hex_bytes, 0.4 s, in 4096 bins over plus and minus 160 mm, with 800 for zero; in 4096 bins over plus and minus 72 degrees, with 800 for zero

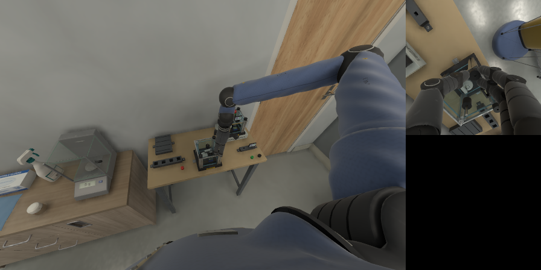R 105 694 492, -3 100 -5, -35 -6 -93, 18, tips 0 -20 177, 15 21 178, -15 19 178. Base. Head -14 48. Camera 858, 0 75 67, 100 0 0

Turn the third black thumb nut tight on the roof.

80C8037FB7FF7E59E4FFF80090178A80072C7B080074A7B0800800800800800
